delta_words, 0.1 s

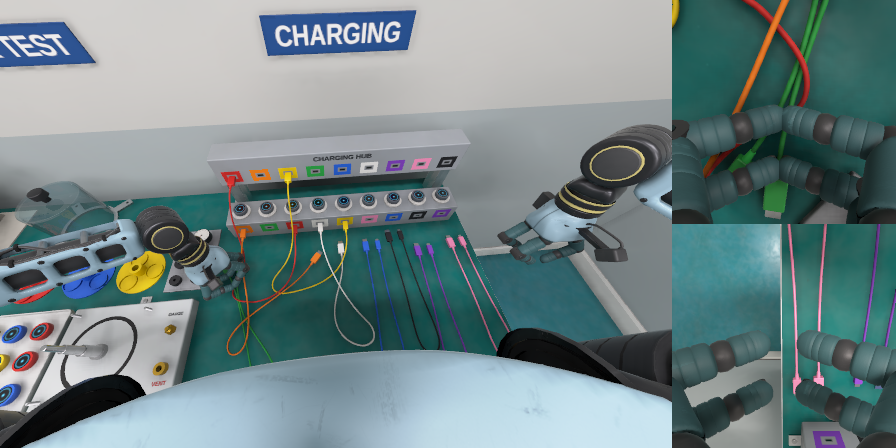R 380 414 186, 2 98 -20, -99 0 -10, 14, tips 19 -15 109, 19 15 109, -19 15 109, -19 -15 109. L -256 550 175, 22 97 -13, -74 8 -67, 0, tips 19 4 110, 19 -6 111, -19 -9 109, -19 3 109. Base. Head -6 57. Camera 1333, 0 84 54, 100 0 0

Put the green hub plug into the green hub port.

R right 0 open 1t500500500i500500500m500500500r500500500 L right 1 up 18 near 4 tipnear 1 tipleft 1t500494495i500510492m500506496r500495496 B500500500
